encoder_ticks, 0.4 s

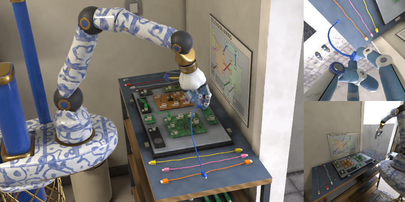R joints 20 18 -18 86 19 68 -66, 503 -241 323, 25 6 -97, 88 39 25, 23, tips 0 28 102, 14 4 150, -15 4 150. Torso joints 590. Base. Camera 119 -1454 1053, 15 86 -49, 98 -21 -6
2274,2257,1841,3032,2259,2818,1294,23,0,28,102,14,4,150,-15,4,150,590,0,0,2048

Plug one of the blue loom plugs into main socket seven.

2216,2324,1885,2920,2125,2930,1166,9,0,28,102,2,2,145,-1,3,145,590,0,0,2048
